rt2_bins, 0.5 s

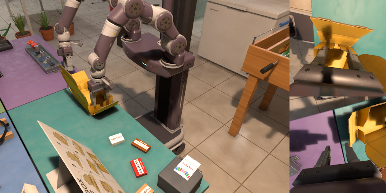R 473 -239 95, 15 32 -94, 0 95 32, 46. L 459 108 71, 2 -5 -100, 100 2 2, 61. Base. Camera 822 918 765, -50 -62 -61, -79 61 2

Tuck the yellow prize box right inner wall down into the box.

0 134 181 125 134 121 124 130 128 126 126 128 128 128 87 128 128 128
